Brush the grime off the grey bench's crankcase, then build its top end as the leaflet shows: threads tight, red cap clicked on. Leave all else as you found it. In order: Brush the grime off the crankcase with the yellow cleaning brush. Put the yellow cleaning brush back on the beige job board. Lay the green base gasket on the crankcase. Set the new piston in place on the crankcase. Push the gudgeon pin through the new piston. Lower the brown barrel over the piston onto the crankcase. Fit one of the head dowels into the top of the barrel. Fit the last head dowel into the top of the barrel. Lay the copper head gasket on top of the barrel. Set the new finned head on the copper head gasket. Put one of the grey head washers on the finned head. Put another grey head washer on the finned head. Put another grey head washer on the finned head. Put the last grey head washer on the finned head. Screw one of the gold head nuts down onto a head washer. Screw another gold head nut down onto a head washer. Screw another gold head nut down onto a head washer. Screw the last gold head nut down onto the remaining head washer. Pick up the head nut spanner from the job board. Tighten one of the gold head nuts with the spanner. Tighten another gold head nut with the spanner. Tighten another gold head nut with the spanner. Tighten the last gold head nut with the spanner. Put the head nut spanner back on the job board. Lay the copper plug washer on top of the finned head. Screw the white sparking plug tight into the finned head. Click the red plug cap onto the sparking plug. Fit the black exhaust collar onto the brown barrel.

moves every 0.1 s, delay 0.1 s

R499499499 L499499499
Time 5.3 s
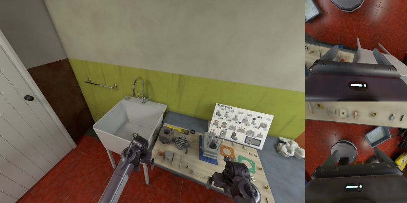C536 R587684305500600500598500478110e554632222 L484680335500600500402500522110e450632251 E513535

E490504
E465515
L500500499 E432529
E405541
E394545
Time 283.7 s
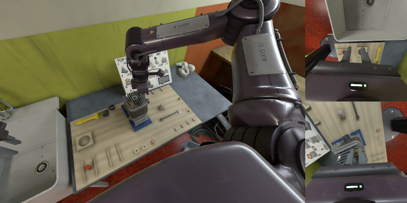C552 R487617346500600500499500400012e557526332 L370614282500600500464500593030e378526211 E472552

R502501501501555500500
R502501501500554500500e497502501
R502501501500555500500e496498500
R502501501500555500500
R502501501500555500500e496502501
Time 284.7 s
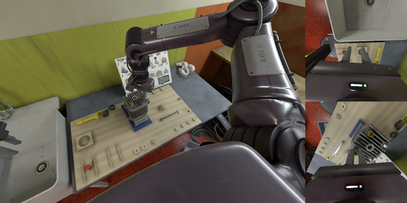C552 R487617346500600500414500551012e557526332 L370615282500600500464500593030e378526211 E472552

R502501501500555500500e496497499
R502501500500554500500
R502501500500554500500e498501501
R502501500500555500500e497498500
R502501500500555500500
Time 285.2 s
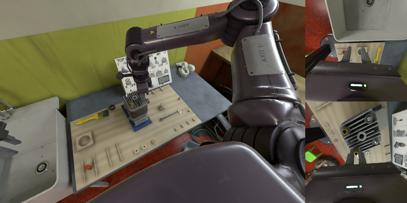C553 R487617346500600500491500600012e557526331 L370615282500600500464500593030e378526210 E472552

R502501500500554500500e498502501
R502501500500555500500e498499500
R502501500500553500500
R502501500500544500500e499506502
R502501500500534500500
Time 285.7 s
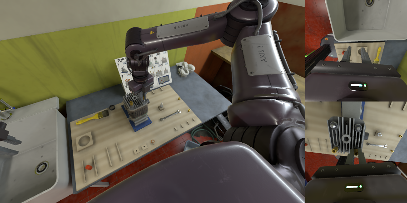C553 R487617346500600500586500552012e557527332 L370615282500600500464500593030e378526210 E472552

R501501500500530500500e500512504
R502501500500525501500e503525507
R502501500500513501500
hold
R502501500500500500500
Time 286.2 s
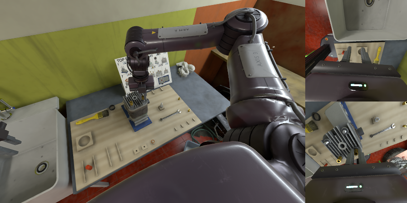C553 R487617346500600500599500512012e558533333 L370615282500600500464500593030e378526210 E472552

hold
hold
R502501500500500500510
hold
hold
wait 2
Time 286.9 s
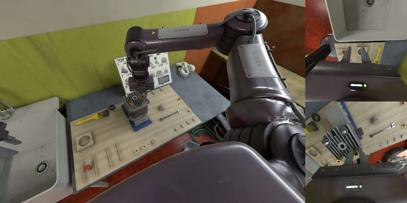C553 R487617346500600500599500512022e558534333 L370615282500600500464500593030e378526210 E472552

R501499499
R501499499500490500500e497494499
R501500499500468500500e494479495
R501500499500451501500e493478494
R501499499500444501500
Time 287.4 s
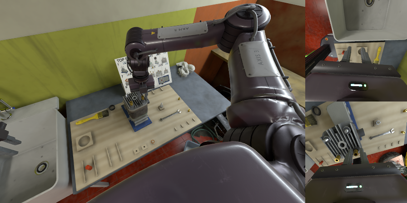C553 R487618346500600500590500543022e557527332 L371615281500600500464500593030e378526210 E472552

R502499499500443500500e494490497
R502500500500443500500
R501500499500443500500
R501499499500444500500
R501499499500444500500
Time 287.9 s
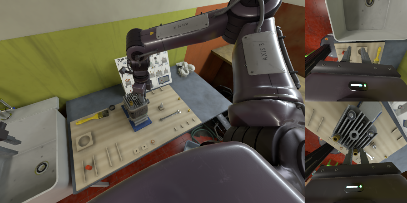C553 R487618346500600499514501599022e556523330 L370615282500600500464500593030e378526210 E472552

R502500499500443500500
R501499500500443501500e494490496
R501499500500443501500e496495498
R501499499500443500500
R502500499500443500500e497500500
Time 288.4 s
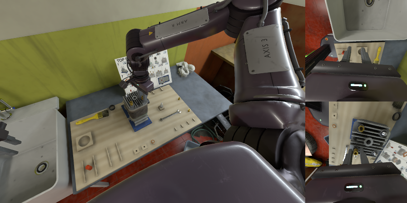C553 R487617346500600499413501549022e554519329 L371615282500600500464500593030e378526210 E472552

R501500499500443501500e499502501
R502500499500444500500e499503502
R502499500501444500500e499504502
R501499500500443500500
R501500499500443500500e497499500
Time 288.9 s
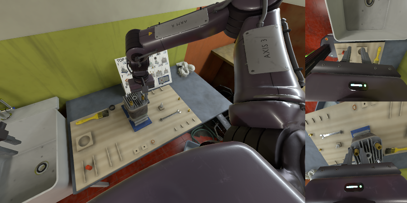C553 R487617346501600500416501446022e554519329 L370614282500600500464500593030e378526210 E472552

R501499499500443501500e499502501
R502500499500443500500
R502500499500443500500e498502501
R501499499500443500500
R501499500500444500500e499504502
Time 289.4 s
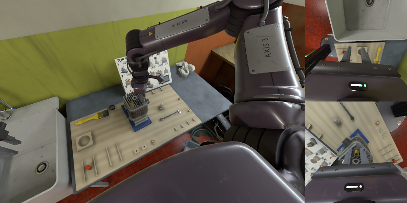C553 R487617346500600501499501400022e555519329 L371614282500600500464500593030e378526210 E472552

R501499500500453500478
R502500499500475500500
R501499499500492500500
hold
hold
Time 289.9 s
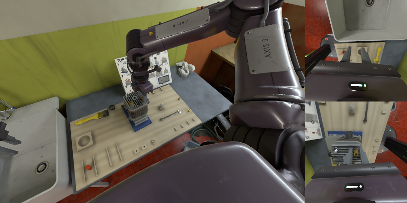C553 R487617346500600500561500420014e555519329 L370614282500600500464500593030e378526210 E472552

R501500500
R501500500500509500500
R501500500500531500500
R501500500500549501500
R501500500500555500500
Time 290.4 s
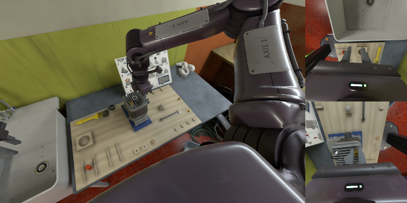C553 R487617346500600500533500406012e556522330 L370614282500600500464500593030e378526210 E472552

R501500500500556500500
R501500500500556500500e500509504
R501500501500556500500
R501500501501556500500e497502501
R501500501501556500500e497499500
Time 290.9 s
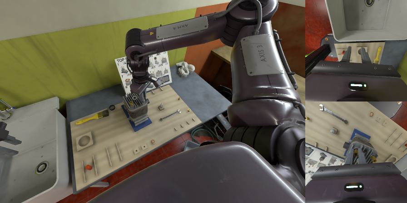C552 R487618346500600500433500426012e556526332 L370615282500600500464500593030e378526210 E472552

R501500501500556500500e498502501
R501500501500556500500e497499500
R502500501501556500500
R502500501501556500500e497500500
R502500502500556500500e496497499
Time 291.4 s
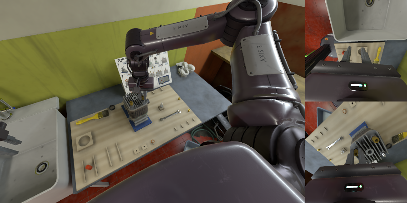C552 R487618346500600500401500512012e557526332 L370615282500600500464500593030e378526211 E472552

R502500501500556500500
R503500501500556499500e497499500
R503500501500555499500
R503500501500555499500e498504502
R503500501500556500500e497498500
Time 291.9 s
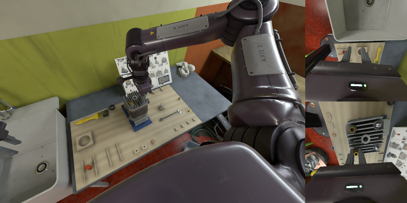C553 R487617346500600500473500596012e557527332 L371614282500600500464500593030e378525210 E472552

R503500501500556500500
R503500500500555499500e496500500
R503500500500556500500e496497499
R503500500500556500500
R503500500499555500500
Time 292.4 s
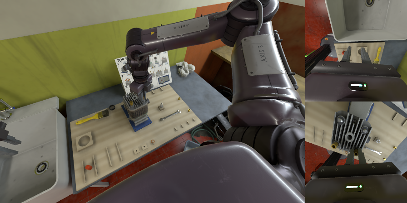C553 R487618346499600500572500570012e557527332 L371614282500600500464500593030e378525210 E472552

R503500500499546500500e499506502
R502500499500525500500
hold
R502500499
R502500499500500500500
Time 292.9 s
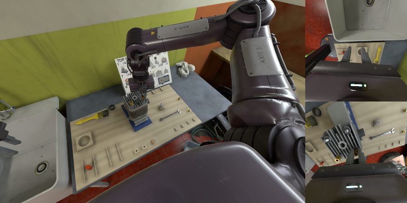C553 R487617346500600500597500523012e558528332 L371614282500600500464500593030e378526210 E472552

R502500499500500500510
hold
hold
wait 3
R501499500500491500500
R501499500500469500500
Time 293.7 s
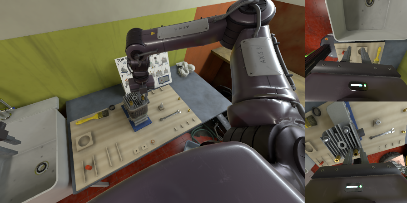C553 R487618346500600500597500525022e557528332 L370614282500600500464500593030e378526210 E472552

R501499499500451500500
R501499499500444500500e494491498
R501500499500443500500
R501500499500443500500e494490497
R501499499500443500500
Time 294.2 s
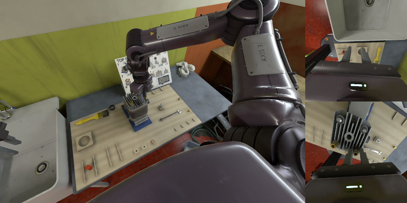C553 R487618346500600500535500593022e556524331 L370615282500600500464500593030e378526210 E472552

R501499500500443500500e493489496
R502500499500443500500
R502499499500443500500e496495498
R502499499500444500500
R501499500500444500500e497500500
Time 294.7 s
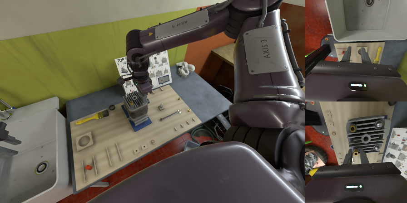C553 R487618346500600500433501574022e554519329 L371615282500600500464500593030e378526210 E472552

R501500500500443500500e498503502
R502500499500443500500e498503502
R501499499500443500500e498502501
R501499499500443500500
R501499500500444500500e498501501
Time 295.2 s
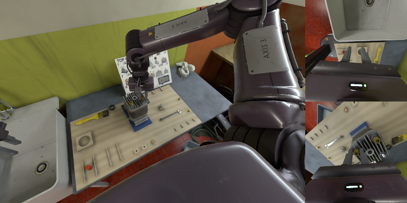C553 R487618346501600500401501486022e554520329 L370615282500600500464500593030e378526210 E472552

R501499499500444501500
R502500499500443500500e499502501
R502500500500443500500
R501500500500443500500e498502501
R501499499500443500500
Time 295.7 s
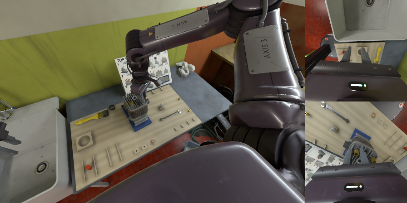C553 R487618346500600501477501403022e554519329 L371614282500600500464500593030e378526210 E472552

R502500499500443500500e498502501
R501499499500443500500
R501500499500453500478e497499500
R501499500500475500500
hold
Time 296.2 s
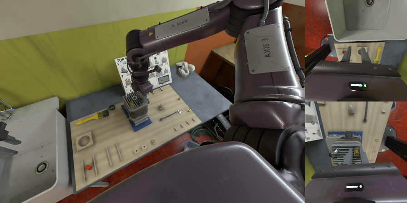C553 R487618346500600501564501423022e554519328 L371614282500600500464500593030e378526210 E472552

hold
hold
hold
hold
hold
R501500499500509500500
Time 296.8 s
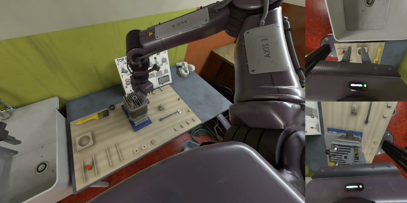C553 R487618346500600500569500427012e554519329 L370614282500600500464500593030e378526210 E472552

R501500499500531501500
R501500499500549501500
R501500500500555500500
R501500500500556500500
R500500500500557500500e500510504
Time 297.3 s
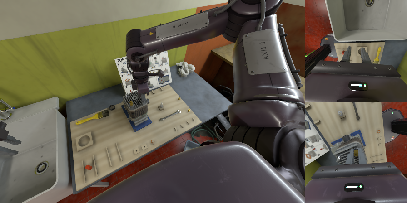C553 R487618346500600500501500400012e556524331 L370614282500600500464500593030e378526210 E472552

R500500501500557500500
R501500501501556500500e498502501
R501500501501556500500e497498500
R501500501500557500500
R501500502500557500500e497500500
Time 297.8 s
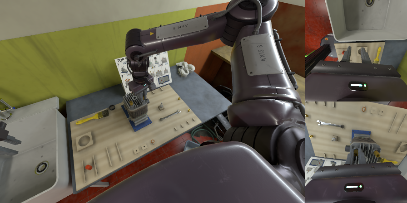C552 R487618346500600500412500452012e557527332 L370615282500600500464500593030e378526211 E472552

R501500502501557500500
R502500502501557500500e498503501
R502500502500556500500e497496499
R502500502500556500500
R503500502500557499500e497502501
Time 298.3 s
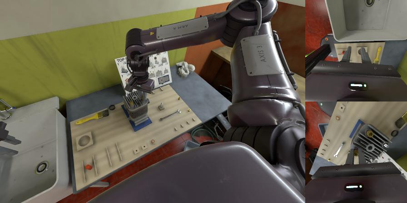C552 R487618346500600500417500555012e557526332 L370614282500600500464500593030e378526211 E472552

R503500501500557499500e497498500
R503500501500557499500
R503500501500557499500e497499500
R503500501500556500500e497497499
R503500500500556500500e498502501
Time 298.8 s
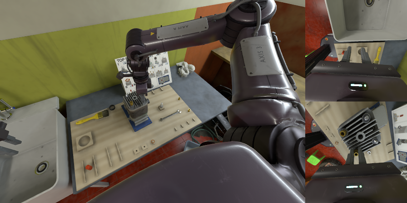C553 R487618346499600500511500599012e557526331 L371614282500600500464500593030e378526210 E472552

R503500500500557500500e497499500
R503500500500557500500
R503500499499556500500
R503500499499547500500e499508503
R503500499500525500500
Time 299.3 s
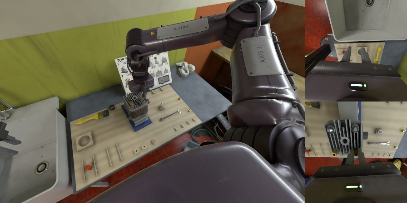C553 R487618346500600500592500539012e558528332 L371614282500600500464500593030e378525210 E472552

R502500499500508500500
hold
hold
R502500499499499500510
hold
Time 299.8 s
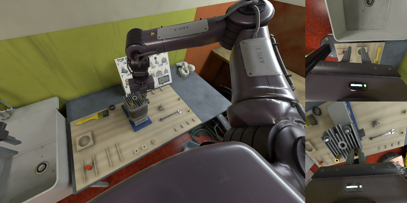C553 R487618346500600500597500525012e557528332 L371615281500600500464500593030e378526210 E472552

hold
hold
R501499499500491500500
R501499499500469500500
R501499499500450500500e496490497
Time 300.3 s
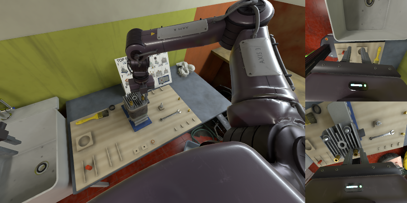C553 R487618346500600500593500538022e557528332 L370615282500600500464500593030e378526210 E472552

R501499499500444500500
R501499499500444500500
R501499499500444501500e495490497
R502499500500443501500
R501499500500443500500
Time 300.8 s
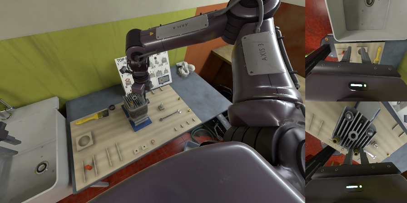C553 R487618346500600500512500599022e556522330 L371615282500600500464500593030e378526210 E472552

R501500499500443500500e492490496
R501500500500443500500e495495498
R501499499500443500500
R502499499500443500500e498502501
R502499500500443501500
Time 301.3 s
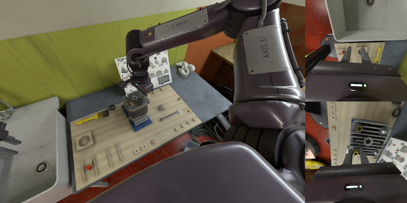C553 R487618346501600499417501556022e554519329 L371614282500600500464500593030e378526210 E472552

R502500500500444500500e499503502
R501499499501444500500
R501500499500443500500e498501501
R501499499500443500500
R502500499500443500500e498500500
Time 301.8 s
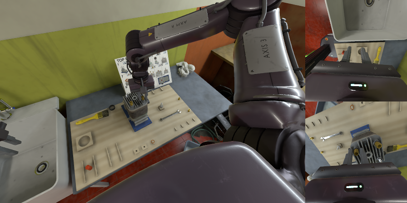C553 R487618346501600500412501452022e554519329 L371615282500600500464500593030e378526210 E472552

R501499499500443500500e500504502
R501500499500443500500
R501500500500444500500e499502501
R502499500500444500500
R502499500499443500500e499502501
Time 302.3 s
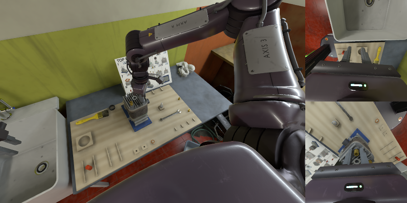C553 R487618346500600501501501400022e554519329 L371614282500600500464500593030e378526210 E472552

R501499499500443500500
R501500499500453500478
R501499499500475500500
hold
R501500499500499500500
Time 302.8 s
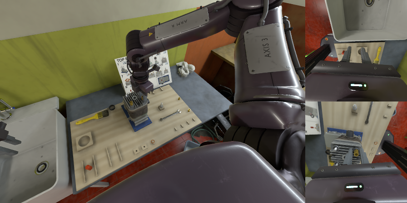C553 R487618346500600501571500429017e554518328 L371614282500600500464500593030e378526210 E472552

hold
hold
R501500500500509500500
R501500500500531501500
R501500500500550501500
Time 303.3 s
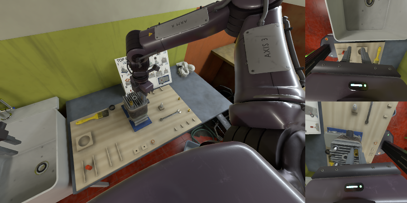C553 R487618346500600500567500426012e554518329 L370614282500600500464500593030e378526210 E472552

R501500500500556500500
R501500500500557500500
R501500500500557500500e501509504
R501500500500557500500
R501500501500557500500e500508503
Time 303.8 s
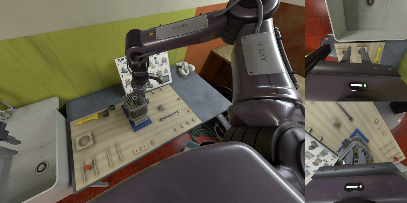C553 R487618346501600500461500408012e556526331 L370615282500600500464500593030e378526210 E472552

R501500501501557500500e498500500
R501500501501557500500
R501500501501556500500e498499500
R502500501501556500500e497496499
R502500501500557500500
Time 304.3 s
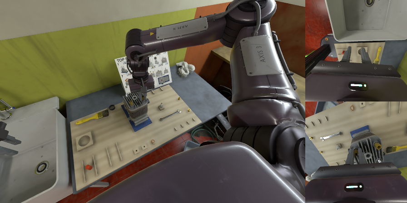C553 R487618346500600500400500492012e556526332 L370614282500600500464500593030e378526210 E472552

R502500501500557500500e497499500
R502500501500557500500
R502500501500557499500e498504502
R502500501500557499500e497499500
R503500501500557499500
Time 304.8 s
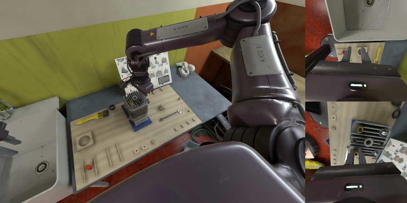C553 R487618346500600500447500585012e557526332 L370615282500600500464500593030e378526210 E472552

R503500501500556499500e497499500
R503500501500556500500e497498500
R503500500500557500500
R503500500500557500500e497499500
R503500500499557500500
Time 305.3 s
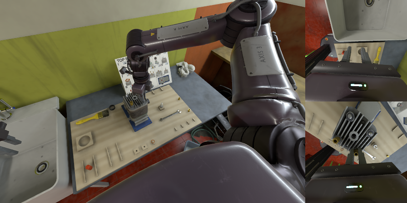C553 R487618346499600500551500586012e557527332 L371615282500600500464500593030e378526210 E472552

R503500500499557500500e498503501
R502500500500548500500
R502500500500525500500
R502500499499507500500
hold
